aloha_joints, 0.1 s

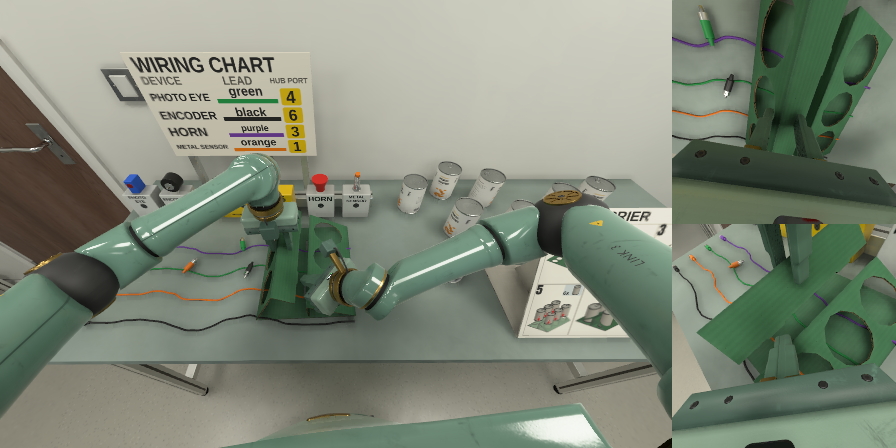R joints 75 26 -116 114 16 -52 -84, 406 33 935, 50 60 -63, 77 -64 1, 0. L joints 63 21 -65 86 101 -118 -86, 489 90 969, 1 -5 -100, -5 -100 5, 30. Torso joints 413. Base. Camera 119 -8 1448, 66 -6 -75, -10 -100 0
[1.093, 0.358, -1.140, 1.496, 1.766, -2.067, -1.507, 0.27, 1.317, 0.450, -2.026, 1.995, 0.279, -0.903, -1.474, 0.00, 0.413, 0.000, 0.000, 0.000]

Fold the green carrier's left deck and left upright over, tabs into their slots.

[1.087, 0.291, -1.175, 1.431, 1.710, -2.060, -1.498, 0.17, 1.318, 0.441, -2.036, 1.977, 0.299, -0.895, -1.478, 0.00, 0.412, 0.000, 0.000, 0.000]
